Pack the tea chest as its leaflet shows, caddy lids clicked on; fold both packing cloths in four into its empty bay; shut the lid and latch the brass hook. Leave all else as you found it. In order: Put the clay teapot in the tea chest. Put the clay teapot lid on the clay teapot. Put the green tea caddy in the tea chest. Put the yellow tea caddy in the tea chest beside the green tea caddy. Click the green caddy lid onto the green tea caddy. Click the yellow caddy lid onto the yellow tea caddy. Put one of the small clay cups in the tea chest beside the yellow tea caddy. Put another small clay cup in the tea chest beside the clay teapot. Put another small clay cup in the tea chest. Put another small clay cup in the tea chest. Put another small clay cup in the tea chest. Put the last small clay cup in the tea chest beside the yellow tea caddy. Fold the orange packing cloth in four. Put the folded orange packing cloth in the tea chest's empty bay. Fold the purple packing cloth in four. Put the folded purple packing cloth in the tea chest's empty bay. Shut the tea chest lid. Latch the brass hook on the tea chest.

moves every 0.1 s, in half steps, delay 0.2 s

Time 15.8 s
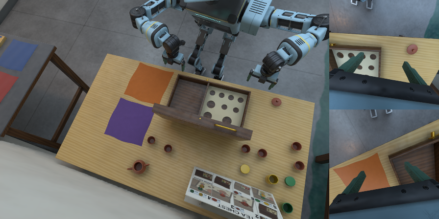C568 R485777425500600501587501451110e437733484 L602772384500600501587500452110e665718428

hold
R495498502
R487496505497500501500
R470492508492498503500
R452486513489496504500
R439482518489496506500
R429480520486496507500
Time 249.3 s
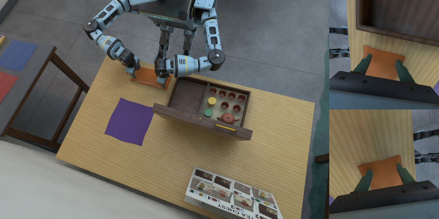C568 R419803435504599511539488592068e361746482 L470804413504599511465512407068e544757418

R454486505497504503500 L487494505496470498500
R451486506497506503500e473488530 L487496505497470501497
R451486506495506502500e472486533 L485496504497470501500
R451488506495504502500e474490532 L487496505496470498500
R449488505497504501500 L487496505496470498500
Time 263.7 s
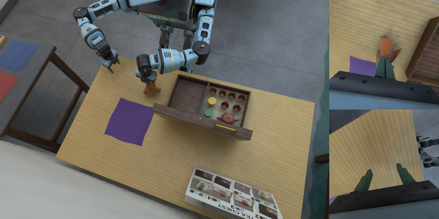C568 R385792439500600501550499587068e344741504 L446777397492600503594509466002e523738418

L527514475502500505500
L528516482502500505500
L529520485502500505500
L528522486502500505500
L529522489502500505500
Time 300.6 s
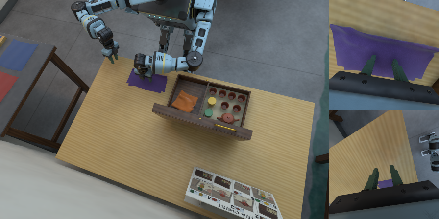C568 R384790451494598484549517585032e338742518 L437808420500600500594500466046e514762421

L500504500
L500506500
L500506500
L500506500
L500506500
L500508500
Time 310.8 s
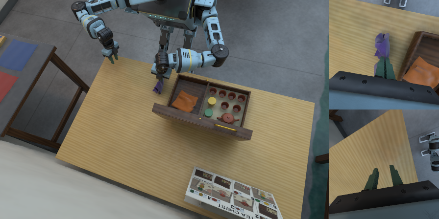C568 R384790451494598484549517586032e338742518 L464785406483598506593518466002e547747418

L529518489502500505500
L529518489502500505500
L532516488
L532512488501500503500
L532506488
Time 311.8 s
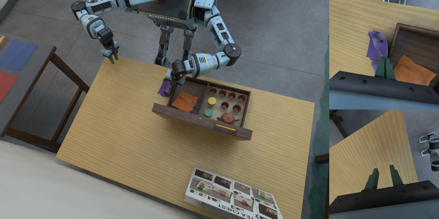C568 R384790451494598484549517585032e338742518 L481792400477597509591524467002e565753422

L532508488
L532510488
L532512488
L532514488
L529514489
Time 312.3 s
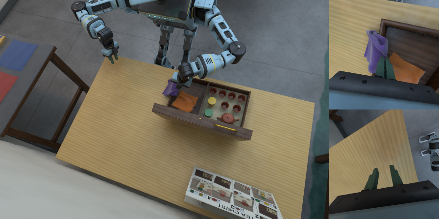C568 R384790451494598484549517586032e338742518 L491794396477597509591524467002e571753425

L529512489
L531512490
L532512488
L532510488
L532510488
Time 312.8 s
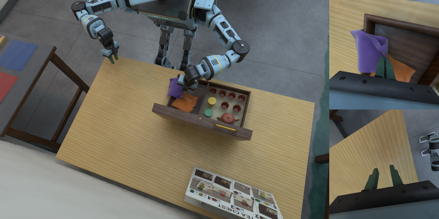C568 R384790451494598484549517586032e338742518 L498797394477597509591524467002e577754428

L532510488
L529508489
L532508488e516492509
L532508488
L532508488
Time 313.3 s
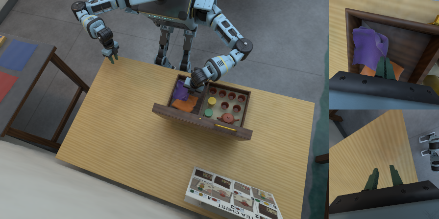C568 R384790451494598484549517586032e338742518 L508800390477597509591524467002e582755431

L528508491
L524508491
L519506493
L511502496
L505500498
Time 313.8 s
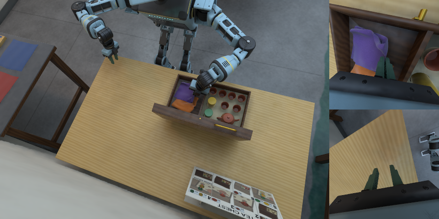C568 R384790451494598484549517586032e338742518 L516803387477597509591524467002e586754434

hold
hold
hold
L500500500500500500520
hold
hold
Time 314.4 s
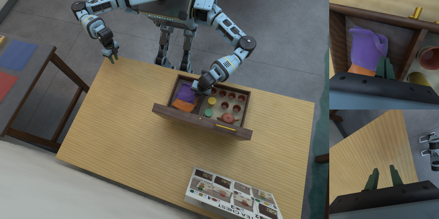C568 R384790451494598484549517585032e338742518 L517803387477597509591524467002e586754434

hold
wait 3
L503500499
L505498498
L508496497
L508494497
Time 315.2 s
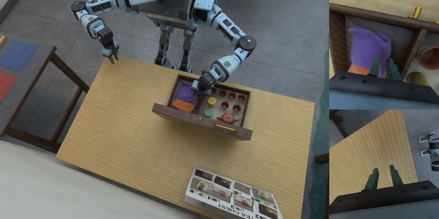C568 R384790451494598484549517586032e338742518 L518803387477597509591524467022e586754434

L511490496
L511486496
L510482498
L508480497
L505478498
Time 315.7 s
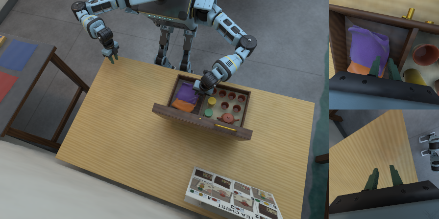C568 R384790451494598484549517586032e338742518 L520800386477597508591524467022e587754435

L503478499
L503478499
L503482499
L503488499
L500494500
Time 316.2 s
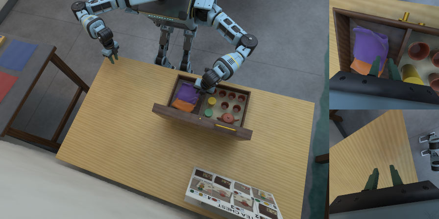C568 R384790451494598484549517586032e338742518 L522794385477597508591524467022e588752435

L500498500
hold
hold
L500492500
L500484500
L500470500498502499500
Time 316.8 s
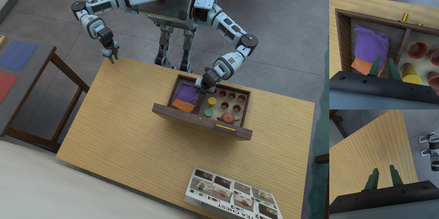C568 R384790451494598484549517586032e338742518 L522793385477597509591524467022e587751435

L503458497496504498500
L506454492495506496500
L508456486493510492500
L512460479488516488500
L514464474484518486500e485474489
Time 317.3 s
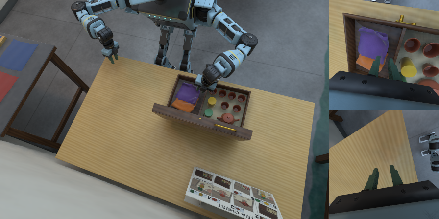C568 R384790451494598484549517585032e338742518 L523783384480598506590521463022e586749434

L515466472482520485500
L516466470482520485500
L516466470482520485500
L515468472482520485500
L509480484489512491500
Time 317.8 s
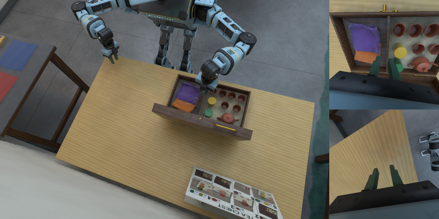C568 R384790451494598484549517586032e338742518 L527773376492600494583503445022e583743431

hold
L501500498
hold
L501498498498502499500
L506486487492510494500
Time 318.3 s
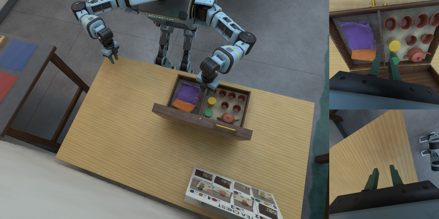C568 R384790451494598484549517586032e338742518 L528770373497599488579495439022e582741431

L513472475485518489500
L515466472484520486500
L516464470482520485503
L515460467481520485500
L514456465482520485500
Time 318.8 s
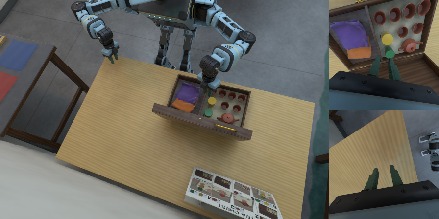C568 R384790451494598484549517585032e338742518 L531764368503597478569482430024e581739430

L514450465482522485500
L513448462481522485500
L513446462481520485500
L513446462482520485500e493474501
L513446462482520485500
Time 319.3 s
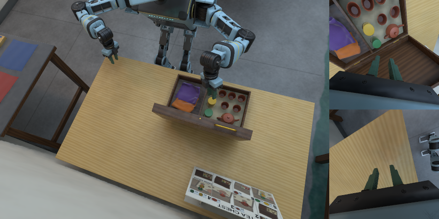C568 R384790451494598484549517585032e338742518 L535750358510591460550460423025e578734430

L511444461481522485500
L511446461481522485500
L513446462482520485500
L511446461482520485500
L510450465482520485500
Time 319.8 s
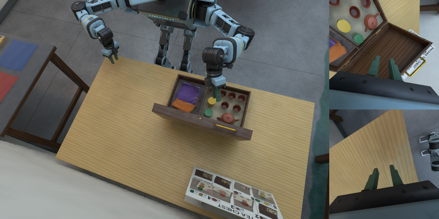C568 R384790451494598484549517586032e338742518 L538735347512581443527442423025e576728429

L506470478488512492500
hold
hold
hold
L501498494499502497500
L501494487495504496500
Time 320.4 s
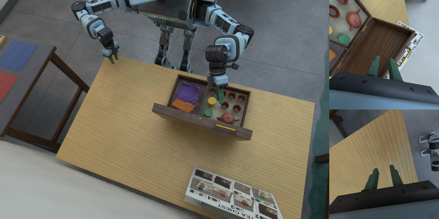C568 R384790451494598484549517586032e338742518 L540727341511574434514433427025e575726429

L502488477492508494500
L503484464491514491500
L501482454489518491500
L501480450485518489497
L503482451485518489500
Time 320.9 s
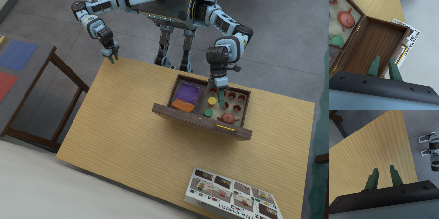C568 R384790451494598484549517586032e338742518 L540724336510570430506429430025e573725429

L504486453487516490500
L506492454489514491500e485494495
L504498458491512491500
L503498464492510494500
L503502470494508495500
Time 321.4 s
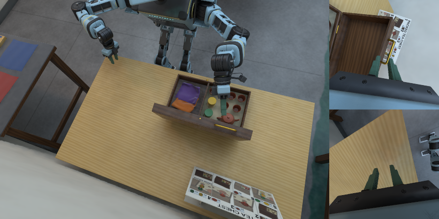C568 R384790451494598484549517586032e338742518 L541721322505561421488422439022e568724427

L503502479495506496500
L501500487496504498500
L501498494
L501500498
hold
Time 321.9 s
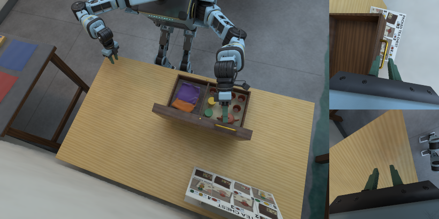C568 R384790451494598484549517586032e338742518 L542721315502557418480419444022e565724425

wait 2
L500502496
L500504491
L498506490
L498506490
L501506489
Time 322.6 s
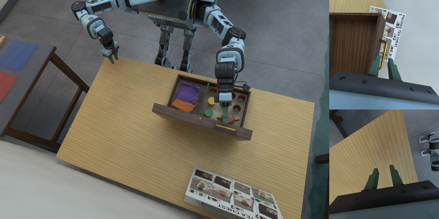C568 R384790451494598484549517586032e338742518 L542721314501556417480419444022e564724425

L501506489
L500506491
L500506491
L501508489
L501508489
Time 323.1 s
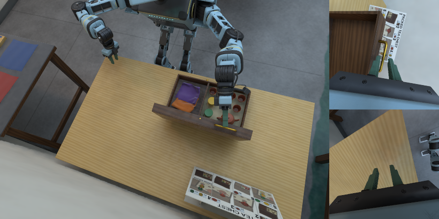C568 R384790451494598484549517586032e338742518 L542723311501556417480419444022e561725424

L500506491
L500506491
L500506491
L500506491
L501504494
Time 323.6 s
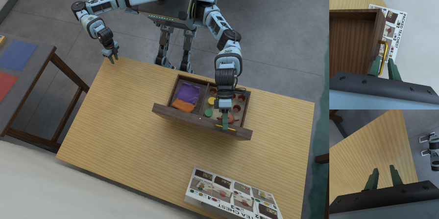C568 R384790451494598484549517585032e338742518 L542724309501556417480419444022e557725423

hold
hold
L500500500500500500497
hold
L500502500500500500497
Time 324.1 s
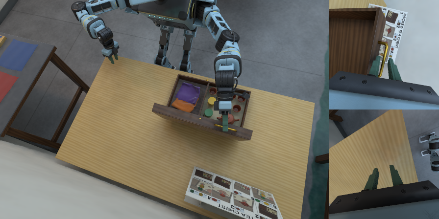C568 R384790451494598484549517586032e338742518 L542725307501556417480419445022e556725422

L501502503
L501502503500500500497
hold
L500502500500500500497
hold
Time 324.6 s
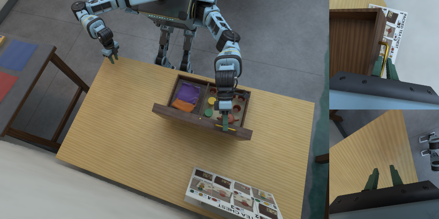C568 R384790451494598484549517586032e338742518 L542726308501556417480419445013e557725422

L500500500500500500497
hold
hold
L504498506
L505496513499500502500
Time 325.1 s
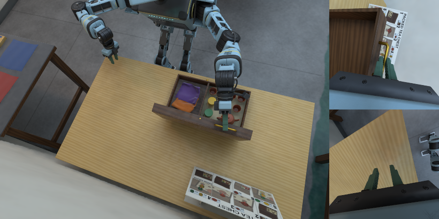C568 R384790451494598484549517586032e338742518 L542726308501556417480419445008e557725422

R500500500 L508494521497498503500
L511492525
L512492527497500503500
L511492529497500503500
L514494533497498503500
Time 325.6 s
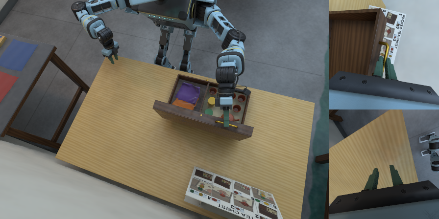C568 R384790451494598484549517585032e338742518 L544725312501554416480418447008e564727424

L514494533497498503500
L515494535497500503500e545506523
L516496536497500503500e547504528
L516496536497498503500
L516498536497498503500
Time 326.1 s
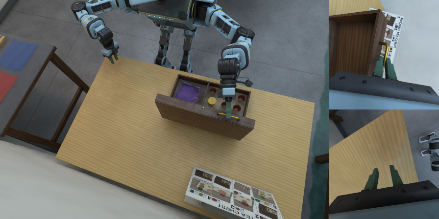C568 R384790451494598484549517586032e338742518 L547723321500551414481415450008e577730429

L516500536496500505500
L518500537496500505500
L517502534497498503500
L516502532497498503500
L516504532497498503500
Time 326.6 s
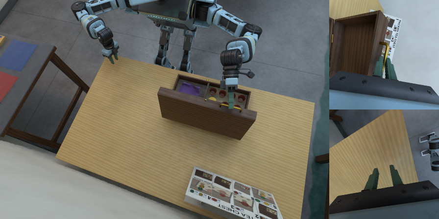C568 R384790451494598484549517585032e338742518 L550723331499546411483413454008e588733436

L515504529497498503500
L515504525
L514504522499500502500
L513504519497498501500
L511504514497498501500
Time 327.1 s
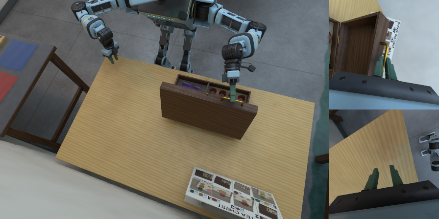C568 R384790451494598484549517585032e338742518 L553724339498543410484411457008e595736442

L508502506
L506502501
hold
hold
L506504505502500501505
L507506514
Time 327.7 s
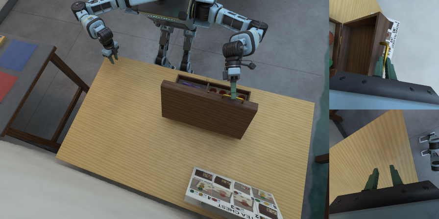C568 R384790451494598484549517585032e338742518 L554725342498542409484410459008e598737445

L506508520501502503500
L506508525
L509510528502502501500
L510512531502502501500
L512514532502504501500
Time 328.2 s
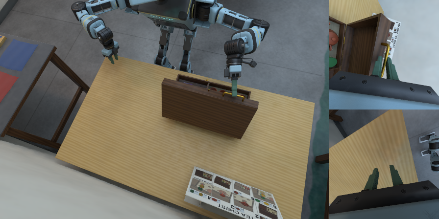C568 R384790451494598484549517586032e338742518 L556726347497542409485410459013e601738449

L511516534502504501500
L514518537502504501500
L513520539
L514522537502504501500
L513524539501504503500
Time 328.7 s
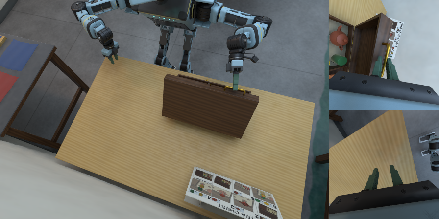C568 R384790451494598484549517586032e338742518 L559730356494543410485411458013e607741457

L515526540501504503500
L513528539502504501500
L513530539502504501500
L513532539502506501500
L514532537502504501500
